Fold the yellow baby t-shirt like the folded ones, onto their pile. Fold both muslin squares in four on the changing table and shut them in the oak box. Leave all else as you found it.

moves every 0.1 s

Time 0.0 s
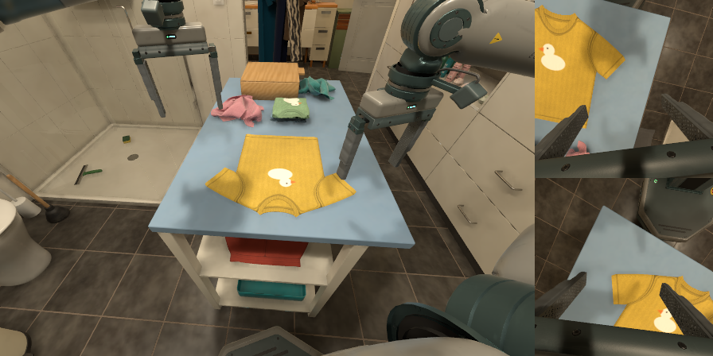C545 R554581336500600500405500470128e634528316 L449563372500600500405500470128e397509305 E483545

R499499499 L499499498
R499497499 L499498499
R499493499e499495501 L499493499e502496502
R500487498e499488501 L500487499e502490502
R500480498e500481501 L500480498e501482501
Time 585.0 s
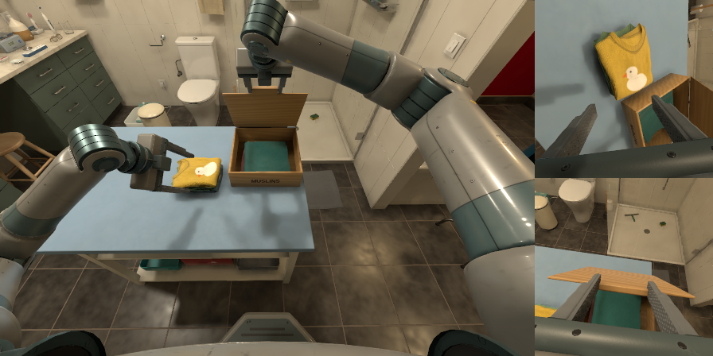C550 R494579403499575566600500501080e574552341 L436620354524583551507447584096e358607281 E500550

R502520468494500500500
R502522469494500500500e504511499
R502523470494500500500e505503499
R501525471493500500500e506498499
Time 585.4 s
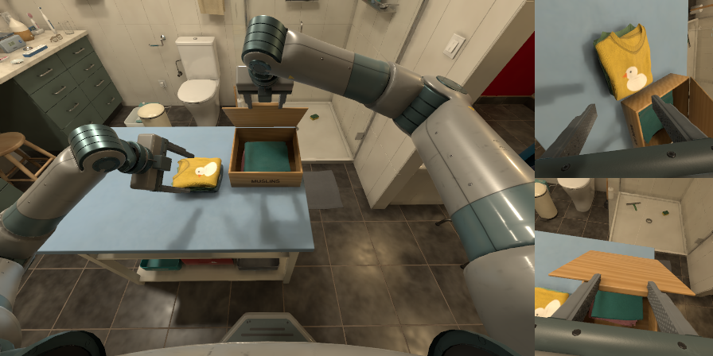C550 R495586394499578562600500501080e576556341 L436620354524583551507447584096e358607281 E500550

R501526472493500500500e506500499
R502527474
R502528475
R502530477
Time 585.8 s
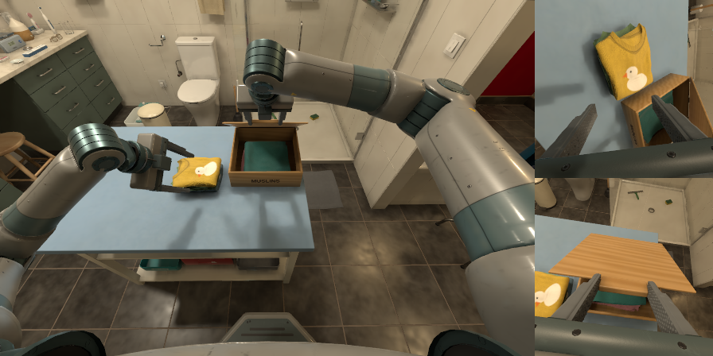C550 R495596385499582558600500501080e578557341 L436620354524583551507447584096e358607282 E500550

R502531478
R501532480
R501532481
R501533483
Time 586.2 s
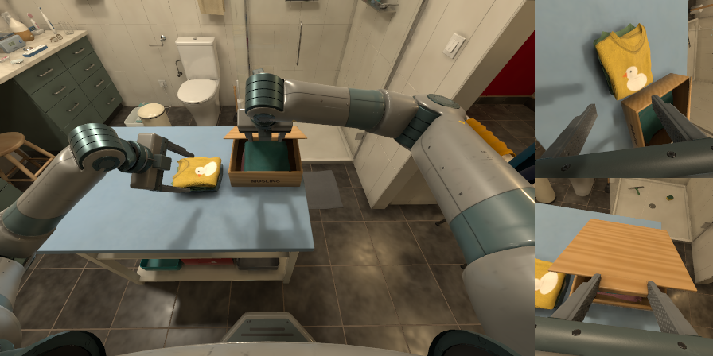C550 R495606378499582558600500501080e579564340 L436620354524583551507447584096e358607282 E500550

R501533484
R501534486
R501534487
R501533489
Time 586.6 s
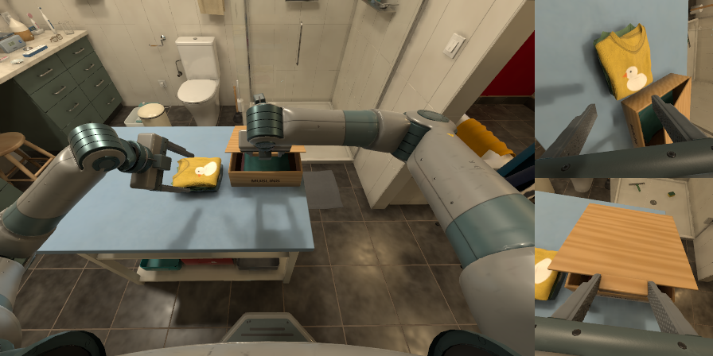C550 R495618373499582558600500501080e579572339 L436620354524583551507447584096e358607282 E500550

R501530491
R501527493
R501523495
R501520496
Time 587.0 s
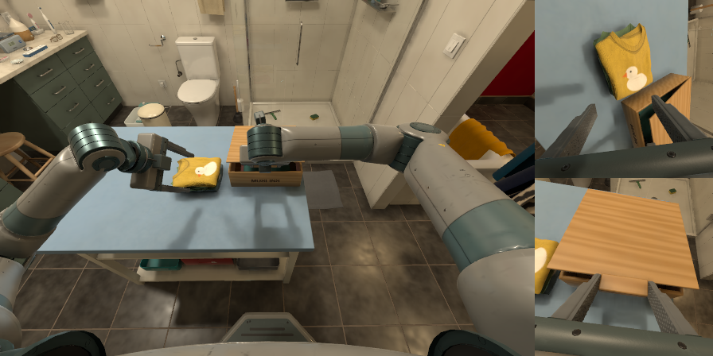C550 R495627371499582558600500501080e579578337 L436620354524583551507447584096e358607282 E500550

R501515497
R501509498
hold
R501501499
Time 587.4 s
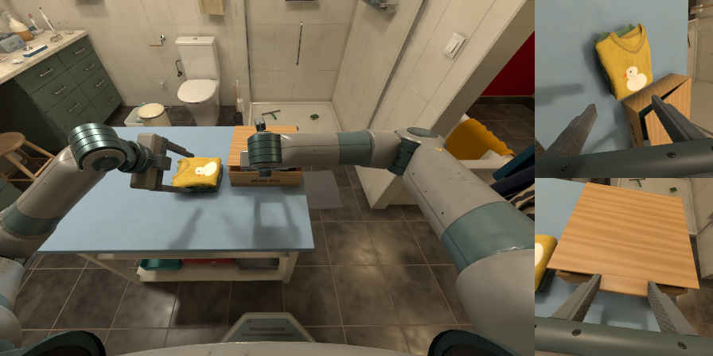C550 R495631370499582558600500501080e579581336 L436620354524583551507447584096e358607282 E500550

hold
hold
R501504499e501499500
R501509498
R501512498
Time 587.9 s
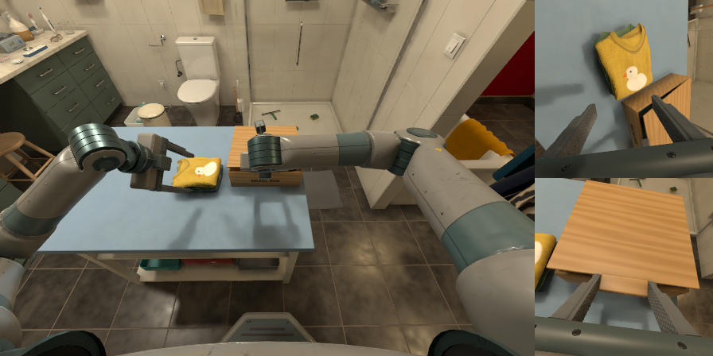C550 R495632370499582558600500501080e580581336 L436620354524583551507446584096e358607282 E500550

R501512498
R501511498
R501509499
R501508499
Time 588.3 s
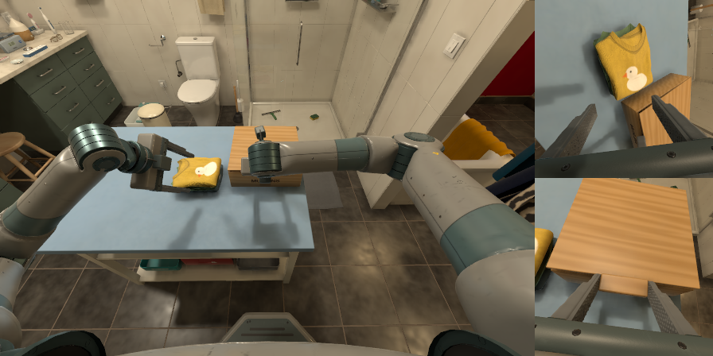C550 R495636370499582558600500501080e580584335 L436620354524583551507447584096e358607282 E500550

R501506499
hold
hold
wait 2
R501500499500500500510
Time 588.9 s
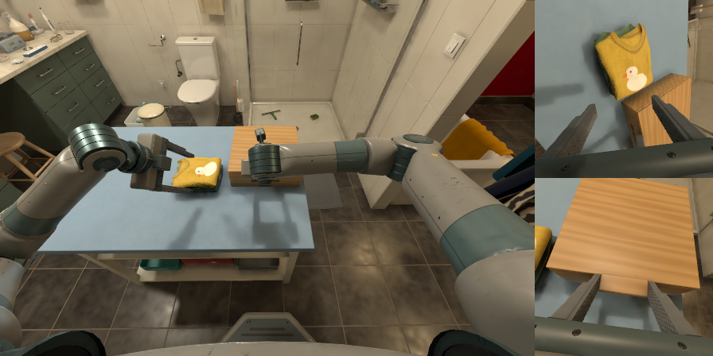C550 R495638370499582557600500501080e580585335 L436620354524583551507447584096e358607282 E500550

hold
R501500499500500500517
hold
R501499499
hold
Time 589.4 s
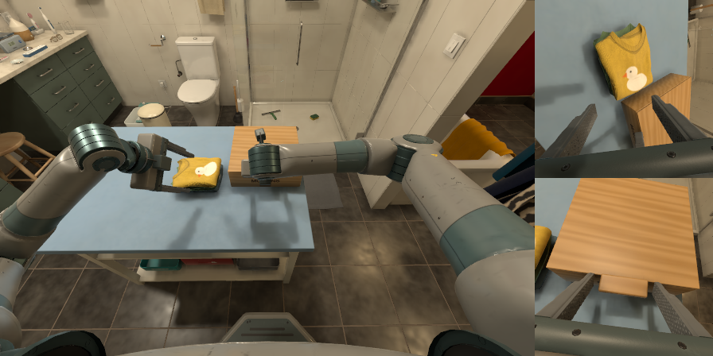C550 R495638370500582557600500501102e580585335 L436620354524583551507447584096e358607282 E500550

R501494496
R501486490e500490503
R501477484500500500504e499477507
R501473480e498466510
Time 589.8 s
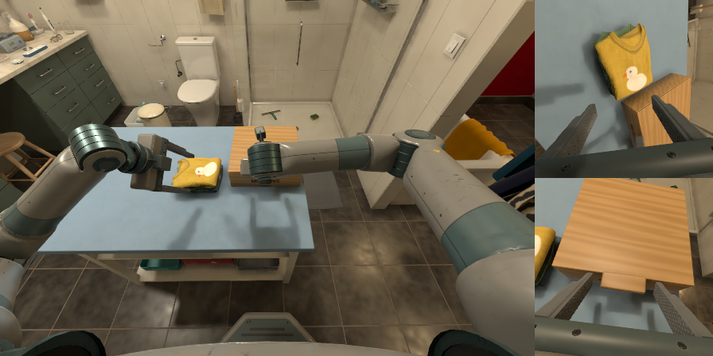C550 R495634367499582558600500501106e580582336 L436620354524583551507447584096e358607281 E500550

R506473478501500500500e501464509
R513476475502500500500e507463507
R520479473504500500500e511461505
R524480471505500500500e511458504
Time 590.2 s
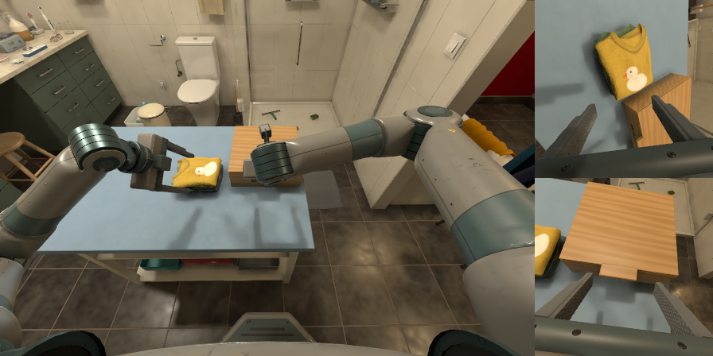C550 R499626359499580560600500501106e581569339 L436620354524583551507447584096e358607282 E500550

R525481470505500500503e509461502
R525480470504500500500e507458501
R525480470504500500500e504454501 Le501499500
R525480470504500499500e500448501
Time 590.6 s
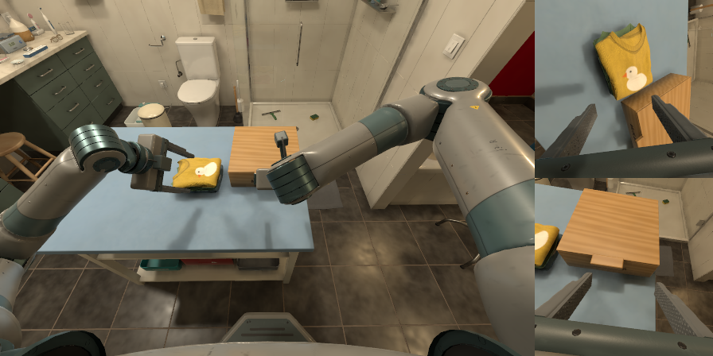C550 R507620349498576565600501502109e584555339 L436620354524583551507447584096e358607281 E500550

R521484475504500499500e496458500
R513490484e496474500
Re498488500
hold
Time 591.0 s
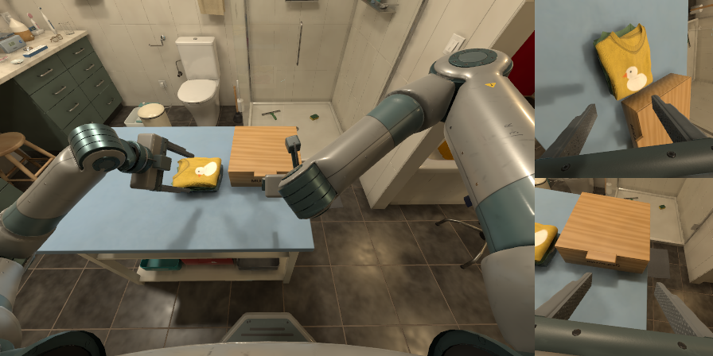C550 R511616344499574567600500502109e582544340 L436620354524583551507446584096e358607282 E500550

hold
hold
R501499499
hold
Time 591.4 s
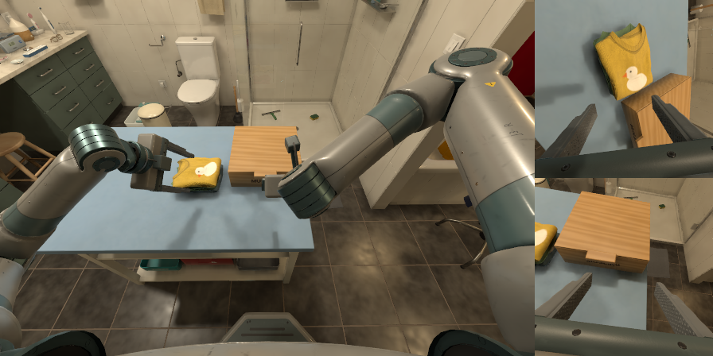C550 R511616344499574567600500502109e582544340 L436620354524583551507447584096e358607282 E500550

hold
hold
hold
hold
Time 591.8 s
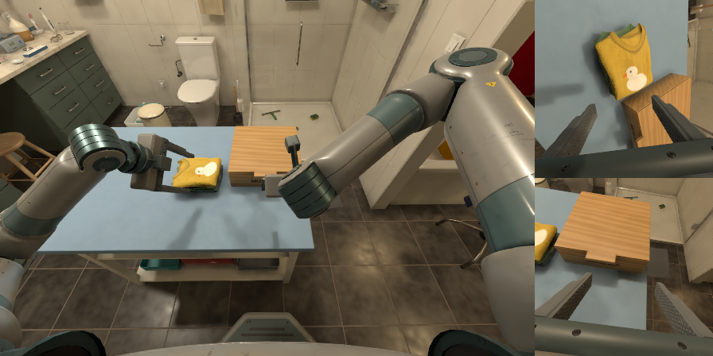C550 R511616344499574567600500502109e582544339 L436620354524583551507447584096e358607282 E500550

done
